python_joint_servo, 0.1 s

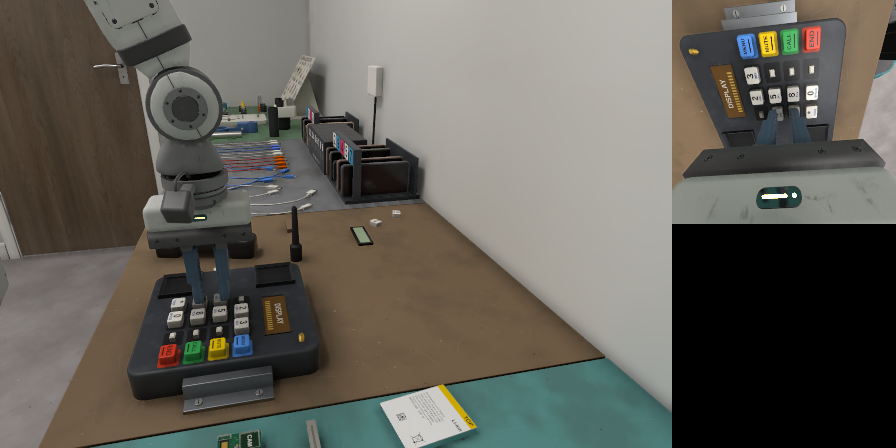R joints 6 23 135 0 21 97, 422 -39 56, 0 0 -100, -97 24 0, 19. Torso joints 487. Base. Camera 369 -506 339, 39 83 -40, 90 -43 0
arm.servo_j([0.109, 0.406, 2.360, 0.007, 0.372, 1.693])
arm.gripper.move(0.019)
torso.move(0.487)
base.move(0.000, 0.000, 0.000)

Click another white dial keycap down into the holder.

arm.servo_j([0.103, 0.392, 2.362, 0.007, 0.383, 1.699])
